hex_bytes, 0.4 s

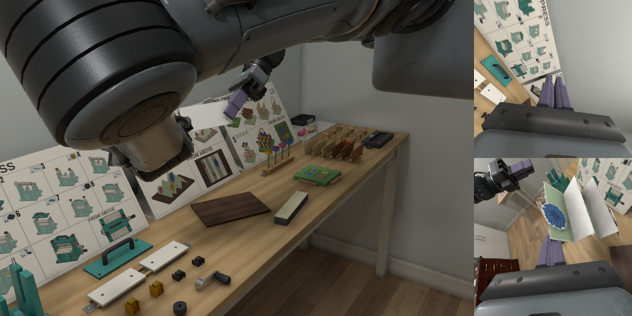R -25 241 951, -50 58 -64, -50 42 76, 0. L -249 240 738, -59 30 75, 10 -89 44, 6. Base. Camera 1396, -1 35 94, 100 3 0

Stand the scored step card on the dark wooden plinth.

800800800800800800FF5800800800800800800E9880BC2D802
